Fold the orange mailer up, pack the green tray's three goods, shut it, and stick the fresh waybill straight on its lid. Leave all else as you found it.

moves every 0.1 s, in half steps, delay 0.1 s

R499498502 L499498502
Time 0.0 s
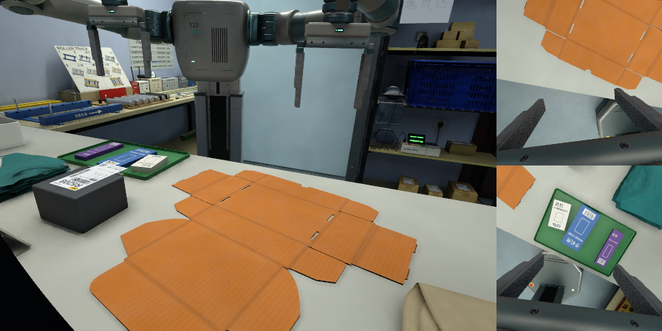C523 R414520462500600500400500509128e335464491 L549531414500600500400500508128e601474481

B501502499
B502508497
B505516493
L504500502 B508525489
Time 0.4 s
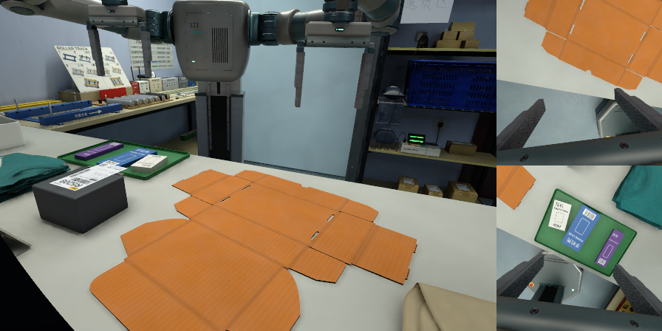C523 R415520462500600500400500509128e336464491 L549531413500600500400500509128e602474480

B511533487
B513540484
B515546481
B517551478
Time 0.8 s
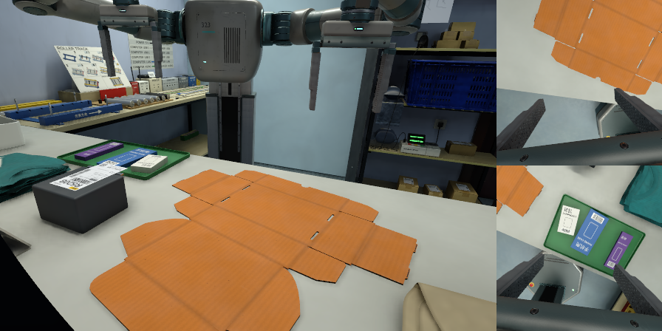C523 R426520457500600500401500514128e349464490 L558531401500600500401500514128e614474465

B518556476
B520560474
B521564473
B522566472
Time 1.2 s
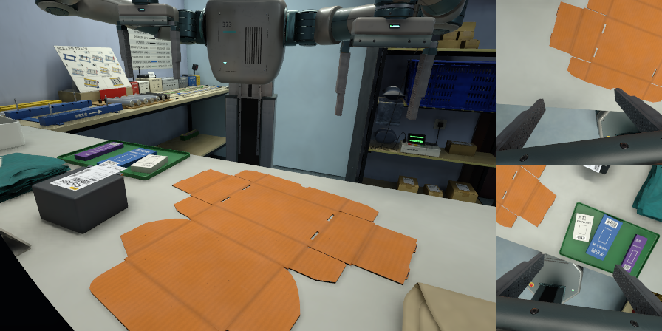C523 R441520450500600500402500522128e367464489 L569531384500600500402500522128e629474443

B522567472
B523567472
B522567472
B521565472
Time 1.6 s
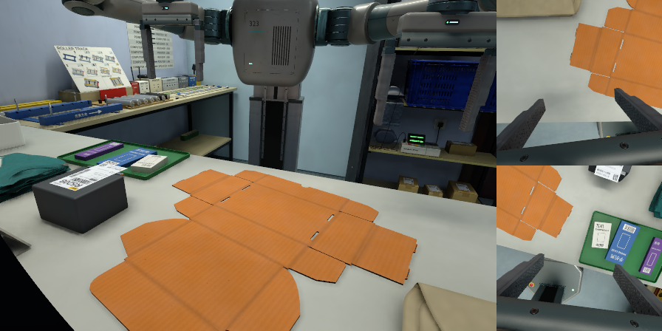C523 R457520441500600500404500529128e383464486 L578531366500600500404500529128e641474424

B520562474
B520558476
B518553478
B516547480
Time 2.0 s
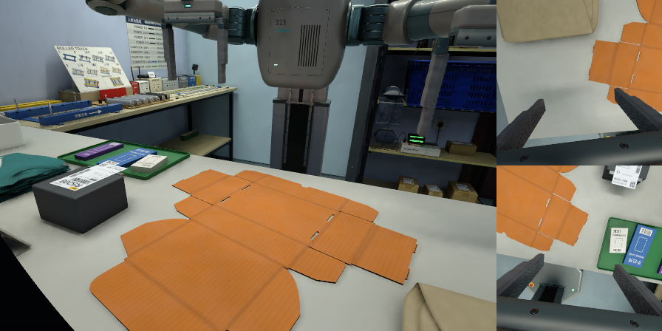C523 R471519431500600500407500536128e402464482 L587531347500600500407500536128e654474399

B513541482
B511534485
B509527489
B506519492
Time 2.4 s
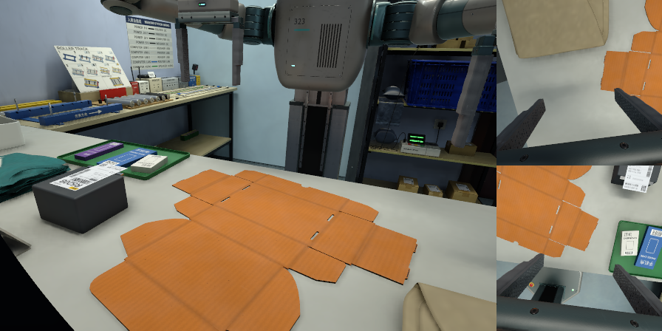C523 R480520425500600500409500541128e414464478 L591531334500600500409500541128e662474382

B503511495
hold
hold
hold
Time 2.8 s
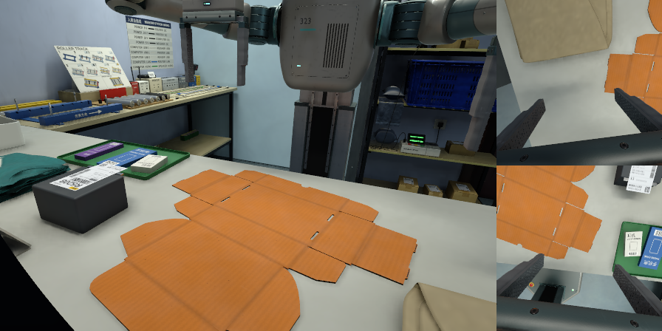C523 R482520423500600500409500542128e417464477 L592531332500600500409500542128e664474376

hold
hold
hold
hold
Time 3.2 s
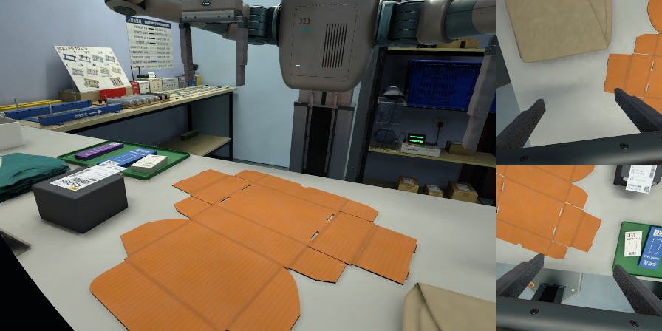C523 R482520423500600500409500542128e417464477 L592531331500600500409500542128e664474376

hold
R488530476499506497460 L456514508501506503460
R478560448497512497460 L410534513503510503460
R470588425496516494460 L374550517502514505460
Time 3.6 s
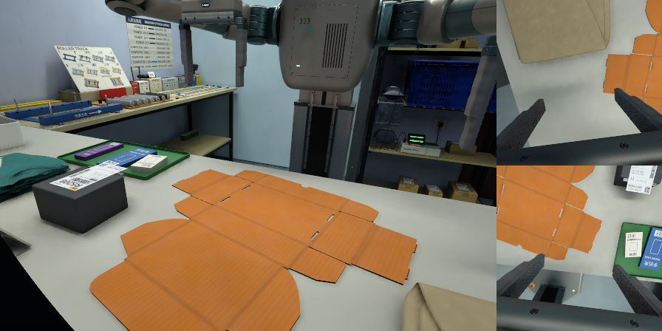C523 R481523420501600500410501544095e417467476 L587533332499600501410499544128e660475375

R465596416496516494460 L360554518502516505500
R465598416494516493463 L360556520502516505500e393526471
R468598420493516495500 L362556521501516507460
R469602424493516495500 L367564518501516507460
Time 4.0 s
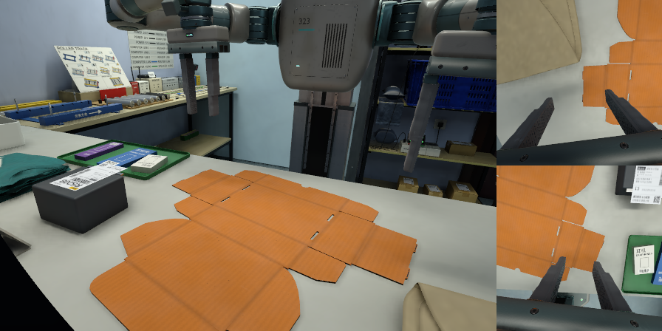C523 R475539406505600498415505552050e418477473 L564543335497600503414496552086e643479370

R472604426495516496500e514556478 L373574514501516507464
R474610431495514496500 L383590510502514505500
R479614435494512498500 L394604506502512505500
R481618442494510498500 L410616502502510505500
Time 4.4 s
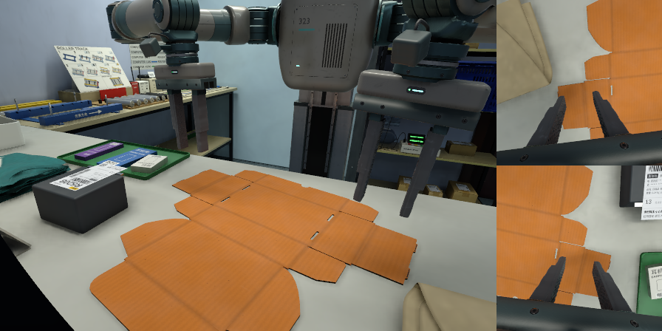C523 R471557394507600496420508559050e421487469 L544556336494600505419492558050e626487368

R484614450494508498500 L427618498500510504500
R490582466 L453588498
R496546483
R500514494
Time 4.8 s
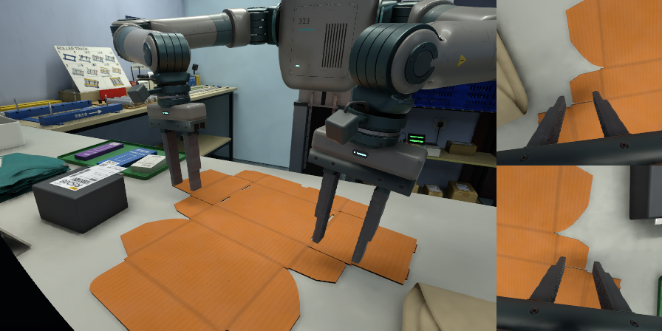C523 R469572388508600495422510562050e423494467 L535572336493600507422491562050e616495369

hold
hold
hold
hold
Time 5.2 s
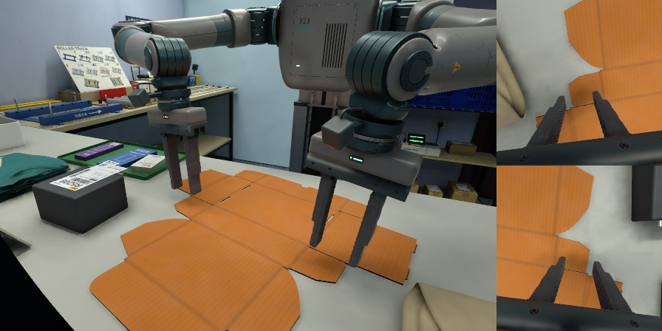C523 R469573387508599494422510562050e424495466 L534573336493600506422491562050e616497369

hold
hold
R503496503
hold
hold
